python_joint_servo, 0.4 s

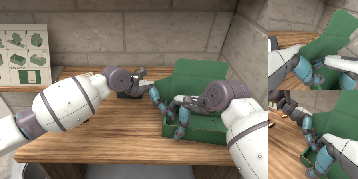R joints 38 39 -33 93 58 -66 12, 669 -199 851, -24 23 -94, 92 35 -14, 75, tips 23 5 153, 29 99 155, 7 103 152. L joints 47 12 -45 77 53 -52 46, 726 -172 877, -25 -70 -66, -97 15 21, 47, tips 39 -13 153, 21 -107 155, 9 -53 90. Torso joints 554. Base. Camera 237 -166 1379, 73 20 -65, 25 -97 -1
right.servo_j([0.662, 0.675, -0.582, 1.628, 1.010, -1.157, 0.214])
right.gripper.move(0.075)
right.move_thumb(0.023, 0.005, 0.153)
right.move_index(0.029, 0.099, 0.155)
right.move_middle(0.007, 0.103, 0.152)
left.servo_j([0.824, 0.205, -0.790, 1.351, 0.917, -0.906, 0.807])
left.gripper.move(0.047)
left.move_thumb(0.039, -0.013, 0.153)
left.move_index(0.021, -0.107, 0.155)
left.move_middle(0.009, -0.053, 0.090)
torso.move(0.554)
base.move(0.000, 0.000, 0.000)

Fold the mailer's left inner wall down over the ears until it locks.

right.servo_j([0.683, 0.659, -0.597, 1.586, 1.029, -1.188, 0.201])
right.gripper.move(0.060)
right.move_thumb(0.022, 0.015, 0.154)
right.move_middle(0.006, 0.103, 0.154)
left.servo_j([0.830, 0.206, -0.791, 1.332, 0.953, -0.895, 0.753])
left.gripper.move(0.054)
left.move_thumb(0.011, -0.006, 0.152)
left.move_index(0.021, -0.105, 0.155)
left.move_middle(0.009, -0.055, 0.096)
torso.move(0.552)
